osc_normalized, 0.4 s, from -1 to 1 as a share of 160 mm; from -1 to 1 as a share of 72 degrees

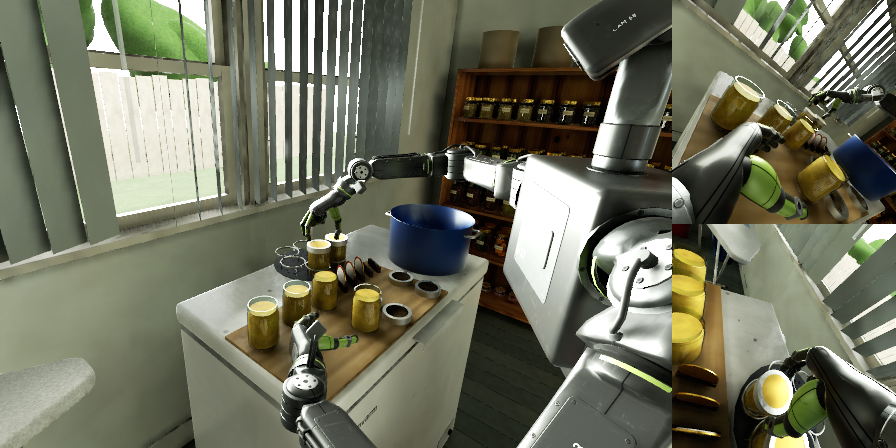R 535 -403 132, 0 0 -100, 94 35 0, 67, tips 15 5 125, 23 88 126, 6 88 126, -10 40 66, -22 39 59. L 427 -54 69, -45 -87 -20, -89 46 0, 90, tips 15 6 124, 21 -99 126, 4 -100 125, -12 -100 122, -28 -100 105. Base. Camera 309 562 527, 18 -92 -34, -98 -20 4

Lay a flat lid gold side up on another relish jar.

[-0.504, -0.014, -0.019, 0.023, -0.046, 0.130, 0.28, 0.001, 0.059, 0.001, 0.000, -0.081, 0.001, 0.000, -0.082, 0.001, 0.000, 0.000, 0.000, 0.000, 0.000, 0.000, -0.002, -0.002, 0.001, 0.000, 0.000, 0.000, -0.89, 0.000, 0.000, 0.000, 0.000, 0.000, 0.000, 0.000, 0.000, 0.000, 0.000, 0.000, 0.000, 0.000, 0.000, 0.000, 0.000, 0.000, 0.000]
